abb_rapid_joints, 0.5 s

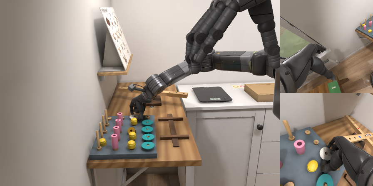R joints 87 48 -96 88 -134 76 -65, 609 -331 27, 22 13 -97, 50 -87 -1, 33, tips 15 14 110, 15 79 110, 7 44 74, -10 40 66, -21 39 60. L joints 11 127 32 102 120 -80 30, 366 329 442, 0 0 -100, -100 0 0, 96, tips 15 12 123, 21 -106 124, 4 -106 125, -13 -107 122, -28 -104 102. Torso joints 263. Base. Camera 472 685 526, 10 -93 -34, -100 -8 -5
T_ROB_R: MoveAbsJ [87.1,47.6,-95.9,87.7,-134.1,76.4,-65.2], vmax, fine, tool0;
T_ROB_R: g_MoveTo 32.6;
T_ROB_R: Set_thumb [15.4,13.9,109.7];
T_ROB_R: Set_index [15.4,79.3,110.4];
T_ROB_R: Set_middle [6.5,43.7,73.8];
T_ROB_R: Set_ring [-10.0,40.1,65.8];
T_ROB_R: Set_little [-21.5,39.2,59.5];
T_ROB_L: MoveAbsJ [10.6,127.4,32.2,102.4,120.5,-80.3,29.6], vmax, fine, tool0;
T_ROB_L: g_MoveTo 96.0;
T_ROB_L: Set_thumb [15.0,12.0,123.1];
T_ROB_L: Set_index [21.1,-105.6,124.2];
T_ROB_L: Set_middle [4.0,-106.2,125.3];
T_ROB_L: Set_ring [-12.6,-106.9,121.5];
T_ROB_L: Set_little [-28.2,-104.4,102.2];
Set_torso [263.1];
Set_base [0.0,0.0,0.0];

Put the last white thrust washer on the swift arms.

T_ROB_R: MoveAbsJ [87.0,47.7,-95.9,87.6,-134.3,76.2,-65.1], vmax, fine, tool0;
T_ROB_R: g_MoveTo 14.1;
T_ROB_R: Set_thumb [15.4,20.3,107.1];
T_ROB_R: Set_index [16.0,72.9,108.0];
T_ROB_R: Set_middle [6.5,43.7,70.8];
T_ROB_R: Set_ring [-10.0,40.1,62.8];
T_ROB_R: Set_little [-20.4,39.2,56.5];
Set_base [0.0,0.1,0.0];
